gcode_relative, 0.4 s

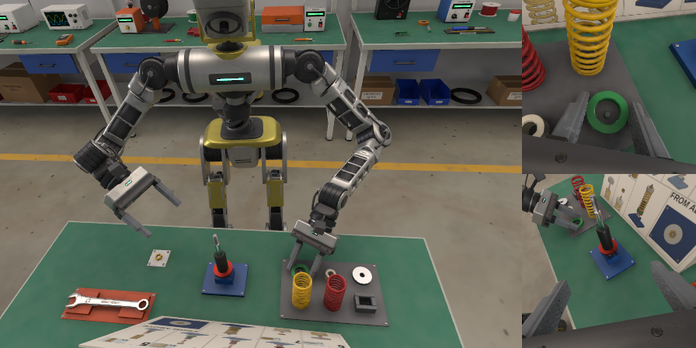R 451 -159 186, 37 71 -60, 89 -46 0, 95. L 505 174 20, 60 -42 -68, -57 -82 0, 47. Base. Camera 917 106 740, -74 -3 -67, 0 100 -5

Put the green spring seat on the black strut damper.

T2 G91 G1 X0.2 Y-4.8 Z31.6 A0.0 B0.0 C-0.5 S36.9
